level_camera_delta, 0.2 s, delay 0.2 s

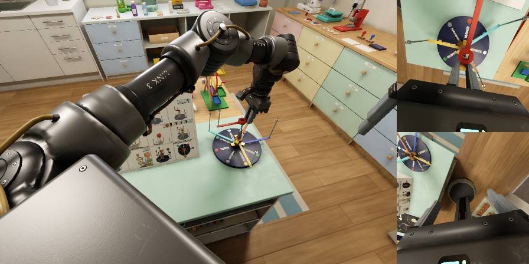R 327 211 167, 0 100 0, 81 0 -59, 110. L 203 494 515, -9 100 -3, -25 0 97, 15. Base. Head 36 48. Camera 682, 0 74 67, 100 0 0

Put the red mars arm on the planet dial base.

R499500500 L506506503501500500492 B500500500
